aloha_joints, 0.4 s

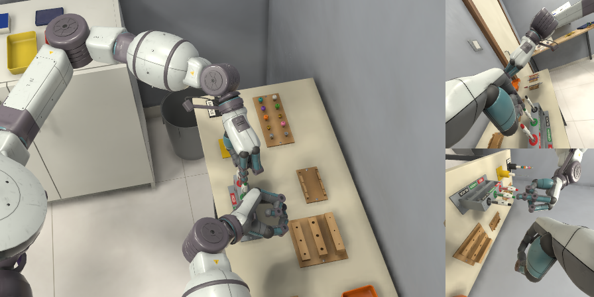R joints 130 50 -90 130 27 -62 8, 759 -76 1002, 84 -29 -47, 36 93 5, 0, tips 24 49 132, 28 66 135, 9 55 85. L joints 132 55 -91 103 -46 49 136, 717 96 968, -4 -34 -94, -20 92 -33, 0, tips 29 -54 100, 26 -59 153, 8 -54 93. Torso joints 279. Base. Camera 416 -693 2241, 17 56 -81, 94 -34 -3
[2.300, 0.966, -1.593, 1.798, -0.802, 0.864, 2.379, 0.00, 0.029, -0.054, 0.100, 0.026, -0.059, 0.153, 0.008, -0.054, 0.093, 2.275, 0.869, -1.569, 2.275, 0.474, -1.090, 0.142, 0.00, 0.024, 0.049, 0.132, 0.028, 0.066, 0.135, 0.009, 0.055, 0.085, 0.279, 0.000, 0.000, 0.000]

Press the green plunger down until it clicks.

[2.287, 0.975, -1.596, 1.811, -0.807, 0.851, 2.372, 0.00, 0.030, -0.055, 0.100, 0.026, -0.060, 0.154, 0.008, -0.054, 0.093, 2.274, 0.868, -1.569, 2.273, 0.474, -1.090, 0.142, 0.00, 0.025, 0.051, 0.132, 0.028, 0.064, 0.134, 0.009, 0.055, 0.085, 0.279, 0.000, 0.000, 0.000]
